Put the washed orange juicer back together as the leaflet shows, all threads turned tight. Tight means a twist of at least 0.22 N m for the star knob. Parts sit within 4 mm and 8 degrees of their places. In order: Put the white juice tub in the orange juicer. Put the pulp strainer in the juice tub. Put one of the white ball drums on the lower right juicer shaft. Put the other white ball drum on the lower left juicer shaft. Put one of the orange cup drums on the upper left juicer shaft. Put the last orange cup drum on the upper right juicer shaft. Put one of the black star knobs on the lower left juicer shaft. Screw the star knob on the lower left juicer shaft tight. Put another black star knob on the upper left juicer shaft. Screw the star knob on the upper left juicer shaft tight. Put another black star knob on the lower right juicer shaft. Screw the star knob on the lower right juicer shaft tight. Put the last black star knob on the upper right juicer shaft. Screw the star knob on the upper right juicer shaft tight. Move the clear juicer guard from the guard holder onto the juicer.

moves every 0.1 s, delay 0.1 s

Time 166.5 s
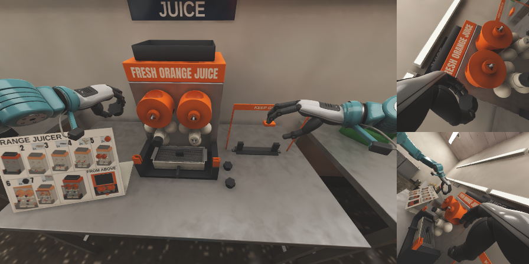C540 R565562332450582529429442541057t516511624i524582625m506583625e635547246 L431557353487577562448548429037t515479624i524428625m506427625e371540257 E503539

L516511493518497495500
L516511492519498494500
L516511491519500493500
L516510491518501493500
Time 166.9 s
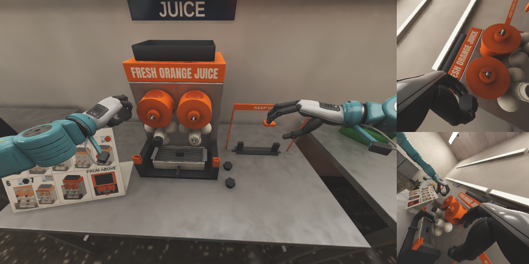C540 R565562332450582529429442541057t516511624i524582625m506583625e635547246 L438562351490559580455569443037t515479624i524428625m506427625e371545257 E503539

L517510490518501493500t502481496i498509498m500510497
L518510488518501493500t501485497i499507499m500508498
L519509486518502492500
L519507485517502491500
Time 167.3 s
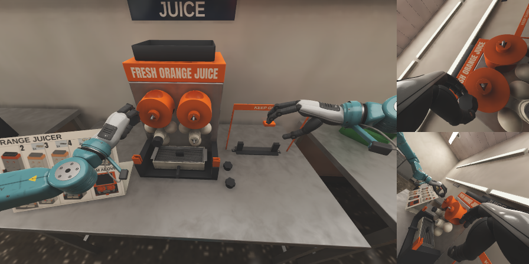C540 R565562332450582529429442541057t516511624i524582625m506583625e635547246 L446565346497537593463586464037t515480624i524428625m507427625e373554259 E503539

L519507484517502491500i499508498e514524514
L519506485517502491500
L519505489517502491500
L518505495515501491500
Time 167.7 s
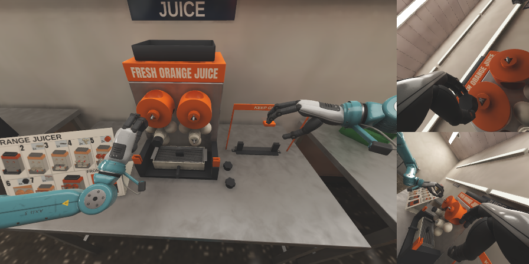C540 R565562332450582529429442541057t516511624i524582625m506583625e635547246 L454567340503513599475596488037t515480624i524428625m507427625e379565264 E503539

L512503506510501494500
L506501516505500498500
L502500514
L501500507500500500500
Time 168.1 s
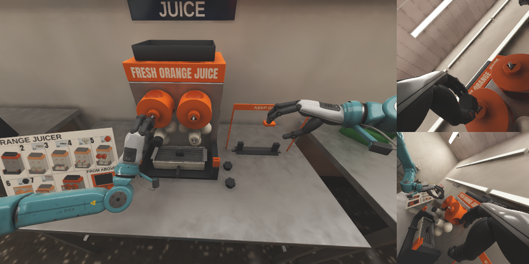C540 R565562332450582529429442541057t516511624i524582625m506583625e635547246 L459568343505500600483598501037t515480624i524428625m507427625e386573270 E503539

hold
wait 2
L500500501
L500500503
L500500506
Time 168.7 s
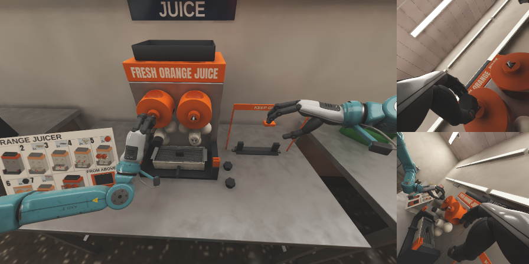C540 R565562332450582529429442541057t516511624i524582625m506583625e635547246 L459568344505500600483598501037t515480624i524428625m507427625e387573271 E503539

L500500509
L500500509
L500500508
L500500505
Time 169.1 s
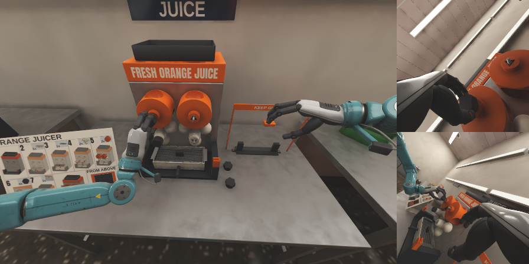C540 R565562332450582529429442541057t516511624i524582625m506583625e635547246 L459568347505500600483598501037t515480624i524428625m507427625e387573272 E503539

L500500503
Lt501484497
Lt501481496i498508498m500509497
Lt502479495i498509498m499510497
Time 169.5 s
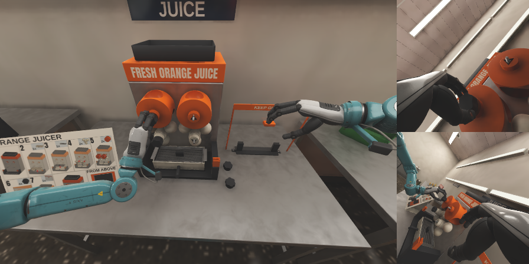C540 R565562332450582529429442541057t516511624i524582625m506583625e635547246 L459568349505500600482598501037t515480624i524428625m507427625e388573272 E503539

Lt502476494i498511498m499511496
Lt502475493m499512496
L499499502t502474493i499512497
L499499504500500503500
L499499504501500523500e488481497
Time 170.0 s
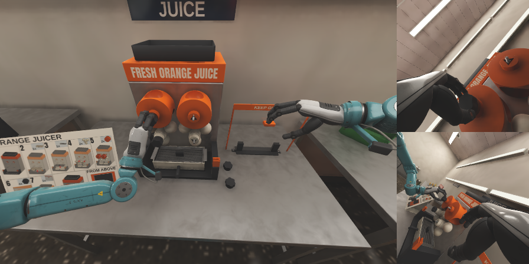C540 R565562332450582529429442541057t516511624i524582625m506583625e635547246 L459568349505500600482598501037t516480624i524428625m506428625e388573272 E503539

L499499504502500544500e477467490
L499499504502500554500e475462485
L499500503502500553500t500480496i499508499m500508498e479466484
L499500503502501534500t500493499i500503500m500503500
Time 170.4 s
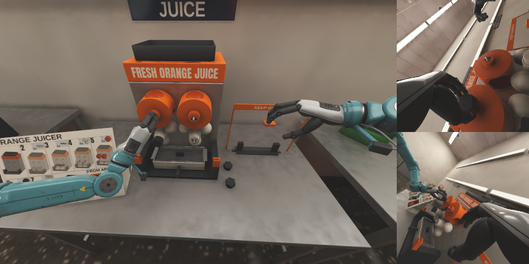C540 R565562332450582529429442541057t516511624i524582625m506583625e635547246 L460568350505501600435576502036t517480624i524429625m506428624e381562269 E503539

L499499503501501513500t500501500i500499500m500499500
Lt500501500m500499500
L500500503t499502500i500498500m500498500
Lt499502500i500498500m500498500
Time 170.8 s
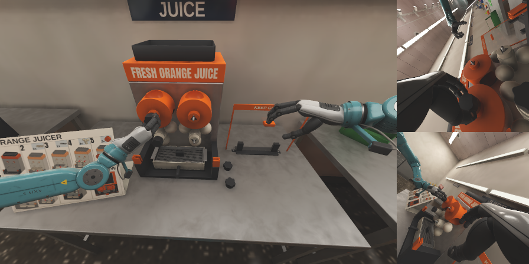C540 R565562332450582529429442541057t516511624i524582625m506583625e635547246 L459568350505500600416554504040t517482625i524427625m506427625e377557266 E503539

Lt499506500i500494500m500494500
Lt499508500i500491500m500492500
Lt499506500m500493500
L500500500m500495500
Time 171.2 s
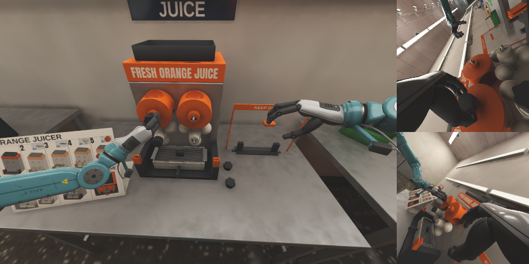C540 R565562332450582529429442541057t516511624i524582625m506583625e635547246 L459568350505500600416554504050t516487625i524421625m506421625e377557266 E503539

Lt499501500
hold
L501499500
L505496501
L508492501
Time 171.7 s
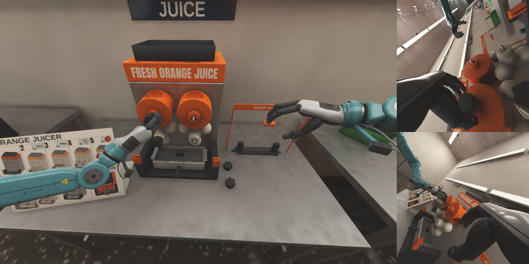C540 R565562332450582529429442541057t516511624i524582625m506583625e635547246 L459568350505500600416554504058t515490625i524417625m506417625e377557266 E503539

L505486501500500498500
L501481500500500497500t500499500
L504478499500500497500
L510481499500500496500t499495500
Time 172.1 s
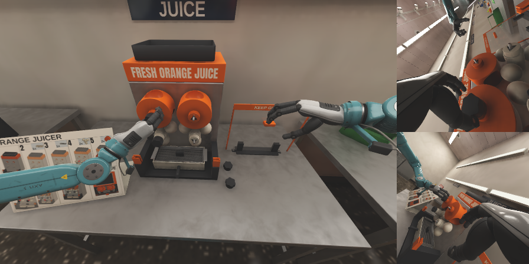C540 R565562332450582528429443541057t516511624i524582625m506583625e635547246 L461563350505500600417556504062t516494625i524417625m506417625e378556267 E503539

L517487499500500496500t500494500
L521495499500500496500t502493500
L521504499500500496500e513507517
L518513499499500496500t507495500
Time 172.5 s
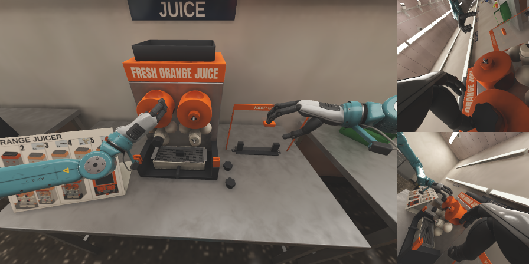C540 R565562332450582529429442541057t516511624i524582625m506583625e635547246 L467556350505500600420560504059t510491624i524417625m506417625e380557271 E503539

L511520500499500496500t508500500
L502524501499500496500t508504500
L492523502499500496500t507509501
L484519503499500496500t503512501
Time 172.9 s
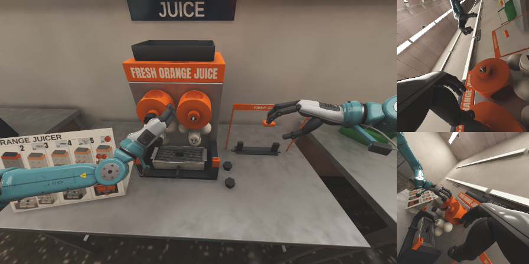C540 R565562332450582529429442541057t516511624i524582625m506583625e634547246 L472562349505500600423564504047t516479623i524417625m506417625e384561275 E503539

L478511503500500496500t499513501
L476502502500499496500t495512500
L478493502500499496500t493509500
L482486501500500496500t492505500
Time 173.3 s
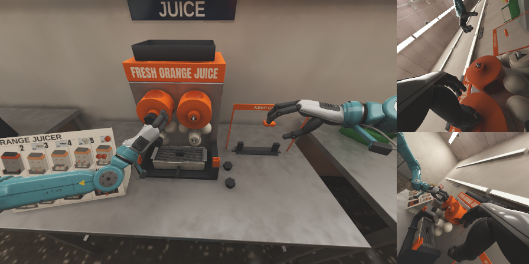C540 R565562332450582528429442541057t516511624i524582625m506583625e635547246 L465567350505501600427569503059t523491624i524417625m506417625e382562271 E503539

L490481500500500497500t492500500
L498479500500500497500t493497500
L506482500500500496500t497495500
L513485500500500496500t500494500e506498511
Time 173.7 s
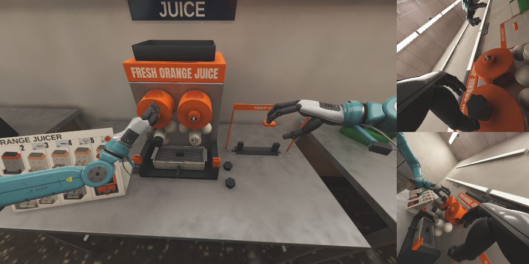C540 R565562332450582529429442541057t516511624i524582625m506583625e635547246 L460560350505501600431572503064t514496624i524417625m506417625e379559268 E503539

L518491499500500497500t502493500
L521499499500500496500t504492500
L520509499499501496500t506494500
L516517500499500496500t508497500
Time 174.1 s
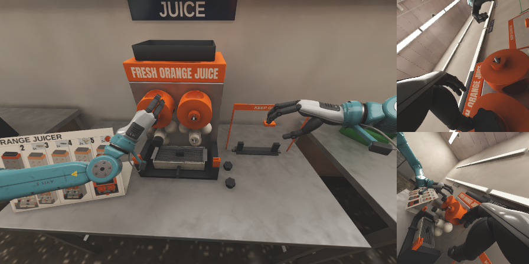C540 R565562332450582529429442541057t516511624i524582625m506583625e635547246 L466555350504500600435576503057t508489624i524417625m506417625e382560273 E503539

L507523501499500496500t509503501
L498525502499500496500t508507501
L488522502500500496500t505511501
L481516502500500496500t500513501
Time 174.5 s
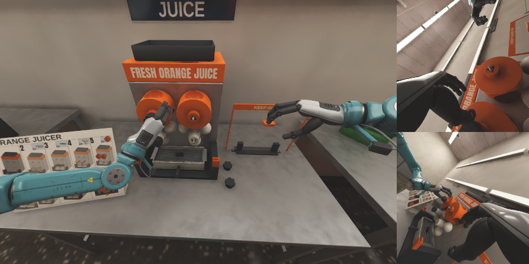C540 R565562332450582529429442541057t516511624i524582625m506583625e634547246 L470562350505500600439579503048t519480624i524417625m506417625e386565275 E503539

L477507502500499496500t496512501
L476498502500499496500t493509500e489491490
L480490502500500497500t492505500e490487492
L485484501500500497500t491500500
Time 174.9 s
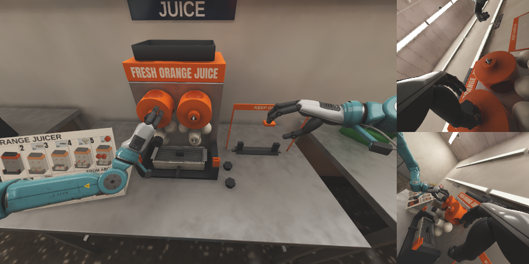C540 R565562332450582529429442541057t516511624i524582625m506583625e635547246 L462565350505501600445583502063t522495625i524417625m506417625e383565271 E503539

L494480500500500497500t493497500
L502479500500500497500t494494500
L510483499500500496500t498493500
L516488499500500496500t500492500
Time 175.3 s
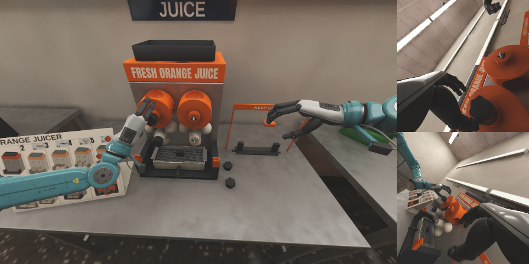C540 R565562332450582529429442541057t516511624i524582625m506583625e635547246 L459558351505500600448586502065t512496624i524417625m506417625e381561270 E503539

L519496499500500496500t503493500
L521504499500500496500t506494500
L518513499499500496500t508497500
L512520500499500496500t509502501
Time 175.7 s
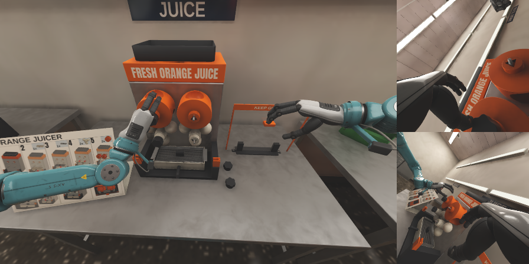C540 R565562332450582529429442541057t516511624i524582625m506583625e635547246 L466554350504499600453588503053t508485624i524417625m506417625e385564275 E503539

L502524502499500496500t508507501e507510503
L493524502499500496500t505510501
L484519503500500496500t501512501
L478513503500500497500t497512500
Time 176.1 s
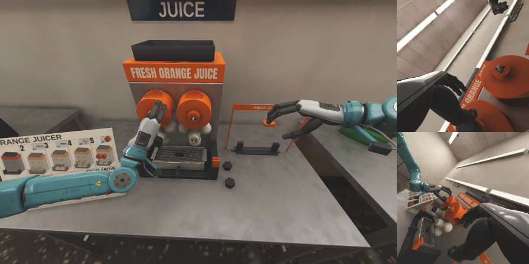C540 R565562332450582529429442541057t516511624i524582625m506583625e634547246 L468562350505500600459591502050t521482624i524417625m506417625e388568276 E503539

L476503502500499497500t494510500
L477494501500499497500t492506500
L483487500500500497500t491501500
L489482500500500496500t492496500
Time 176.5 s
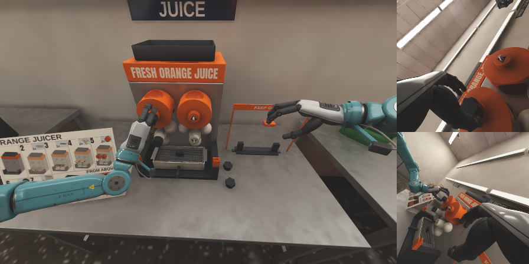C540 R565562332450582529429442541057t516511624i524582625m506583625e635547246 L459564351505500600464593501065t520497624i524417625m506417625e384567271 E503539

L498480500500500496500t494493500
L506480500500500497500t496492500
L513485500500500497500t500491500e507499511
L518491499500500496500t503491500e511503514
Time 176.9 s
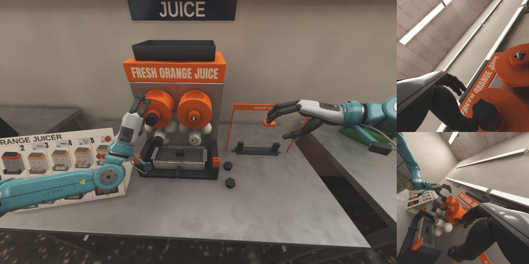C540 R565562332450582529429442541057t516511624i524582625m506583625e635547246 L458556351505500600469595501064t510496624i524417625m506417625e383565271 E503539

L521501499500500496500t505493500
L520509499499500496500t508496501
L515518500499500496500t509501501
L508523501499500496500t510506501
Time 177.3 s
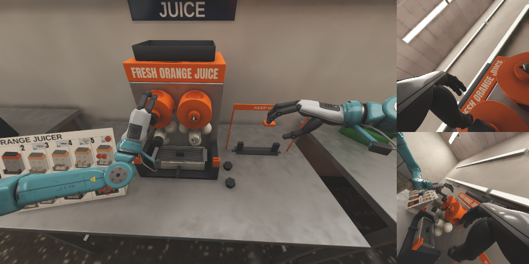C540 R565562332450582529429442541057t516511624i524582625m506583625e635547246 L465554350504500600474596502050t509482623i524417625m506417625e388567276 E503539

L498525502499500496500t507510501
L489523503500500496500t503513501
L482519503499500496500t498515501
L478512502499499497500t494514500
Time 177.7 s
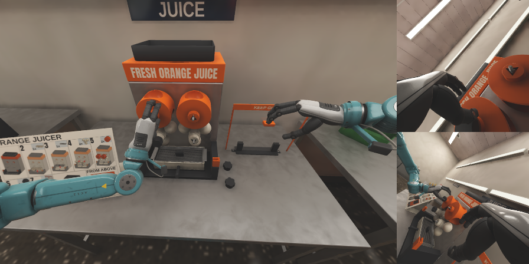C540 R565562332450582529429442541057t516511624i524582625m506583625e634547246 L465562350505500600480598501050t524482624i524417625m506417625e390572276 E503539

L482513502t492514500
L488514502500499500500t486501500i500503500m500502500e497499497
L496510500t492500500i500509500m500508501
Li500512500m500511500
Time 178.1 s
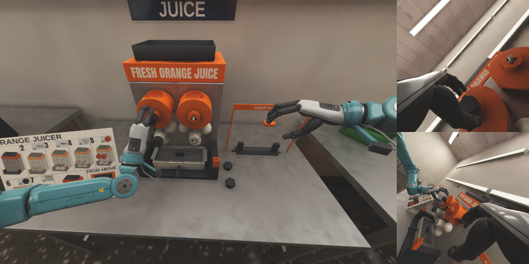C540 R565562332450582529429442541057t516511624i524582625m506583625e635547246 L460567350505500600483599501062t519495624i524417625m506417625e389572273 E503539

Lt499501500i500511500m500512500
Lt500491500i499501500m500500499
Lt501480498i499503499m500502499
Lt502472496i498507498m500505498
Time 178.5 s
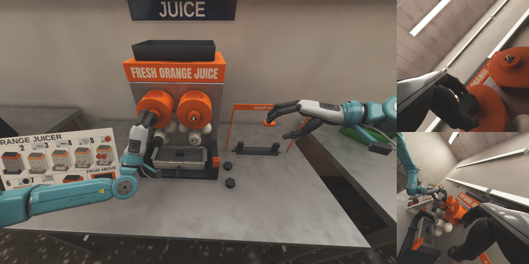C540 R565562332450582529429442541057t516511624i524582625m506583625e635547246 L459568350505500600483599501048t515491624i524428625m506428625e388572273 E503539

Lt502473494i499512497m500511497
L500499500500500504500t501476494i499514497m500512497
L500499500501500521500t501476494i499515497
L500499500502500540500
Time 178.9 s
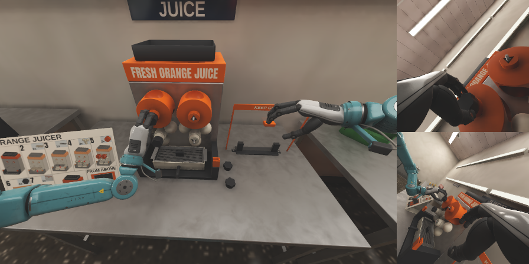C540 R565562332450582528429442541057t516511624i524582625m506583625e635547246 L459568351505501600481598500036t516480624i524429625m506429624e388572273 E503539

L500499499503500550500i498513497
L500500499502501552500t496476494e478464485
L500500500502501553500
L499500499502501549500t490477494
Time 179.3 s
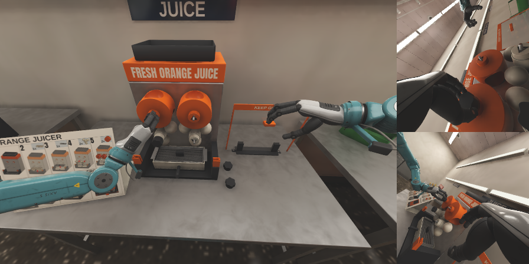C540 R565562332450582528429442541057t516511624i524582625m506583625e635547246 L459568351504501600425566503034t523479624i523429625m506430624e379560268 E503539

L500500498502501531500
L500501498501501513500t483478494i500516496
hold
L501503498t489480494i500515496m501506498
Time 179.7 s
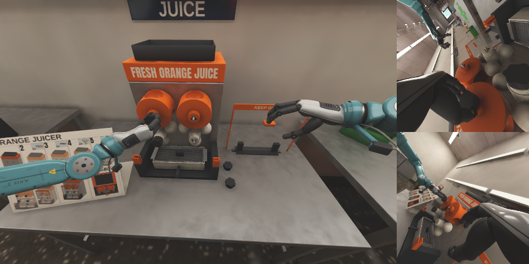C540 R565562332450582528429442541057t516511624i524582625m506583625e635547246 L459567351504499600403526504034t521479624i523428625m505432624e376552264 E503539

L501503498499500503500t490481495i499514497
L501503498499500514500t494483496i498513497m501504499
L500504497500500523500t498485496i498512497
L500505497499500518500t498487497i499511498m501502500
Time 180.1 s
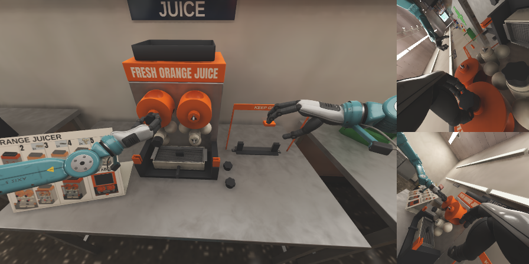C540 R565562332450582529429442541057t516511624i524582625m506583625e635547246 L459567351505499600402518505032t513478624i524428625m505433624e375551264 E503539

Li500511498
Lt494487497i499513497m502500500
hold
Lt495491498i499510498m501500500
Lt498497500i500503500
Lt501500500i500499500m500499500
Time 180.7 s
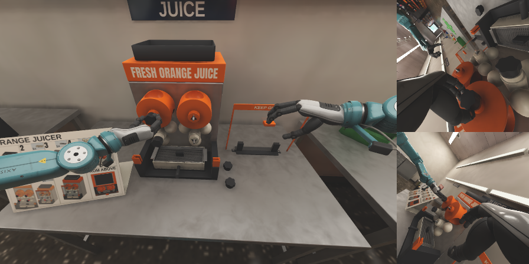C540 R565562332450582529429442541057t516511624i524582625m506583625e635547246 L459566351504499600400503504034t515479624i523427626m505434624e375548264 E503539

Lt501501500i500499500m500498500
L501507499499501501500t501501500i500498500m500497500
L501506499t500502500i500498500m500497500
Lt500505500i500495500m501491500
Lt500509499i500494499m502487500
